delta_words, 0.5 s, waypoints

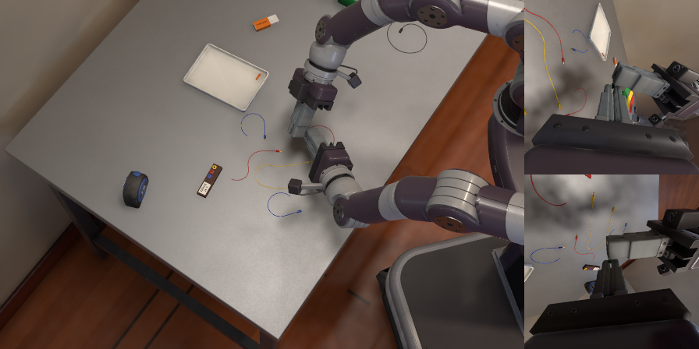R 72 1455 725, -32 74 -60, 51 -40 -76, 4. L 105 1474 721, -32 32 89, 23 -89 40, 4. Camera 1590, 0 92 39, 100 0 0

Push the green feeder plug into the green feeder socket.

R right 8 down 5 away 2 tipright 1 close 4 L left 3 up 2 near 1 ccw 1 close 4
